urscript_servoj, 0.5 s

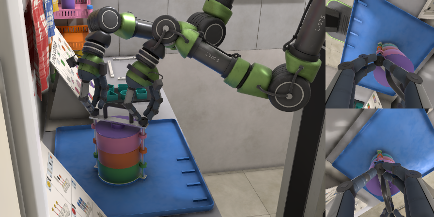R joints -18 26 82 22 -75 146, 633 -1 220, -1 0 -100, -61 -79 1, 12, tips 0 -15 145, 12 14 147, -12 14 147. L joints -25 5 111 -26 -86 -142, 504 76 220, -2 0 -100, 95 32 -1, 12, tips 0 15 146, 12 -14 147, -12 -15 147. Torso joints 755. Base. Camera 659 1103 761, -18 -87 -45, -98 19 2
servoj([-0.3107, 0.4511, 1.4306, 0.3867, -1.3028, 2.5498]) # right
rq_move(231) # right
set_thumb([0.000, -0.015, 0.145]) # right
set_index([0.012, 0.014, 0.147]) # right
set_middle([-0.012, 0.014, 0.147]) # right
servoj([-0.4397, 0.0923, 1.9372, -0.4586, -1.5061, -2.4755]) # left
rq_move(230) # left
set_thumb([0.000, 0.015, 0.146]) # left
set_index([0.012, -0.014, 0.147]) # left
set_middle([-0.012, -0.015, 0.147]) # left
set_torso([0.755])
set_base([0.000, 0.000, 0.0000])

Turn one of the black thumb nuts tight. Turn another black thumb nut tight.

servoj([-0.2620, 0.5825, 1.2197, 0.7003, -1.6719, 1.8033]) # right
rq_move(232) # right
set_index([0.012, 0.014, 0.146]) # right
servoj([-0.4894, 0.2111, 1.7864, -0.7502, -1.9212, -1.8205]) # left
rq_move(232) # left
set_thumb([0.000, 0.016, 0.146]) # left
set_middle([-0.012, -0.015, 0.146]) # left
set_base([0.000, 0.000, 0.0002])
